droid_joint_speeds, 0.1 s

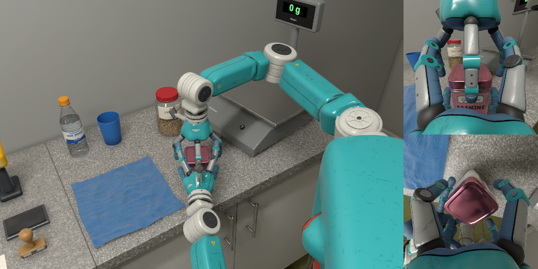R joints 82 73 -66 109 -80 92 38, 442 -292 113, 0 1 -100, -96 -29 -1, 102, tips 0 -58 123, 58 0 123, 0 58 123, -58 0 123. L joints 49 -8 -50 74 -91 8 -100, 437 -277 118, 27 -95 16, -72 -9 69, 126, tips 0 73 123, 73 0 123, 0 -73 123, -73 0 123. Torso joints 396. Camera 245 425 750, 20 -77 -60, -97 -23 -3

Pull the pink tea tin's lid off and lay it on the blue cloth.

[0.00, 0.00, 0.00, 0.00, 0.00, 0.00, 0.00, 0.19, 0.000, 0.000, 0.000, 0.000, 0.000, 0.000, 0.000, 0.000, 0.000, 0.000, 0.000, 0.000, -0.01, -0.06, 0.03, -0.07, 0.13, 0.02, -0.19, 0.08, 0.000, -0.080, 0.000, -0.080, 0.000, 0.000, 0.000, 0.080, 0.000, 0.080, 0.000, 0.000, 0.000]
